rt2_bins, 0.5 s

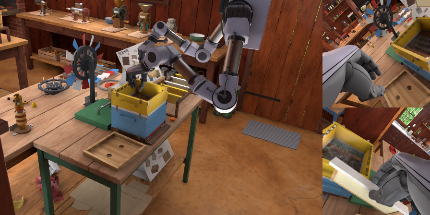R 529 -213 346, 4 6 -100, 48 87 7, 12, tips 14 35 124, 22 62 125, 5 61 125, -12 42 56, -28 40 51. L 430 300 408, 9 -5 -100, -87 48 -10, 23, tips 15 -28 125, 22 -66 125, 5 -65 125, -11 -40 66, -27 -38 60. Base. Camera 84 1523 962, 16 -88 -46, -97 -22 8

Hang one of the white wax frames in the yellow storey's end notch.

0 133 133 132 129 128 126 254 128 128 128 128 128 128 128 128 128 128 128 128 128 128 128 128 128 128 128 128 128 195 128 128 128 128 128 128 128 128 128 128 128 128 128 128 128 127 128 128
